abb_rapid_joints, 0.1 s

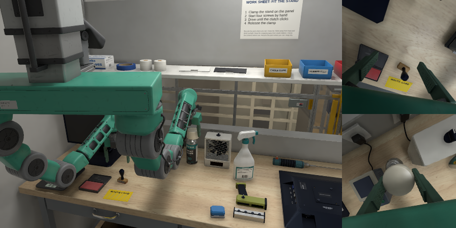R joints 11 33 23 63 131 128 143, 646 -378 192, 27 -11 -96, -36 -93 0, 64. L joints -23 27 8 79 117 151 140, 514 19 93, 0 0 -100, 0 -100 0, 104. Torso joints 527. Base. Camera -754 -415 831, 93 10 -35, 10 -99 -3
T_ROB_R: MoveAbsJ [11.3,33.4,22.8,62.5,131.1,128.0,143.2], vmax, fine, tool0;
T_ROB_R: g_MoveTo 64.3;
T_ROB_L: MoveAbsJ [-22.9,27.0,8.4,78.7,117.1,151.2,140.1], vmax, fine, tool0;
T_ROB_L: g_MoveTo 104.0;
Set_torso [527.4];
Set_base [0.0,0.0,0.0];

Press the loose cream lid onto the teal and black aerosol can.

T_ROB_R: MoveAbsJ [10.4,38.8,19.2,57.9,134.0,122.8,147.5], vmax, fine, tool0;
T_ROB_R: g_MoveTo 50.4;
T_ROB_L: MoveAbsJ [-22.9,27.0,8.5,78.6,117.0,151.4,139.9], vmax, fine, tool0;
Set_base [-0.3,0.1,0.0];
